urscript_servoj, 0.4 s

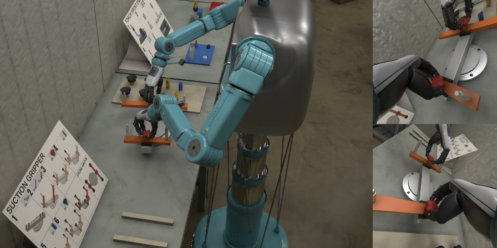R joints 40 40 -64 92 69 -48 -29, 428 -132 943, 0 -1 -100, 39 92 -1, 30, tips 15 25 124, 25 69 125, 7 70 124. L joints 25 32 -56 108 17 -62 34, 405 97 941, 0 0 -100, -89 46 0, 30, tips 15 -24 124, 24 -69 125, 5 -69 125. Torso joints 483. Base. Camera 20 1511 2167, 13 -77 -63, -99 -17 1
servoj([0.7056, 0.6902, -1.1112, 1.6032, 1.2021, -0.8415, -0.5005]) # right
rq_move(175) # right
set_thumb([0.015, 0.025, 0.124]) # right
set_index([0.025, 0.069, 0.125]) # right
set_middle([0.007, 0.070, 0.124]) # right
servoj([0.4363, 0.5616, -0.9846, 1.8793, 0.3005, -1.0741, 0.5886]) # left
rq_move(176) # left
set_thumb([0.015, -0.024, 0.124]) # left
set_index([0.024, -0.069, 0.125]) # left
set_middle([0.005, -0.069, 0.125]) # left
set_torso([0.483])
set_base([0.000, 0.000, 0.0000])

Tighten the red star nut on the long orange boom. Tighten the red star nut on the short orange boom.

servoj([0.4225, 0.5921, -0.8907, 1.8299, 0.3702, -1.0414, 0.5222]) # right
rq_move(215) # right
set_thumb([0.018, 0.053, 0.115]) # right
set_index([0.022, 0.056, 0.122]) # right
set_middle([0.005, 0.057, 0.121]) # right
servoj([0.7507, 0.6661, -1.2334, 1.6621, 1.1483, -0.7914, -0.4099]) # left
rq_move(215) # left
set_thumb([0.017, -0.050, 0.116]) # left
set_index([0.022, -0.056, 0.122]) # left
set_middle([0.006, -0.057, 0.121]) # left
set_base([0.000, 0.000, -0.0001])
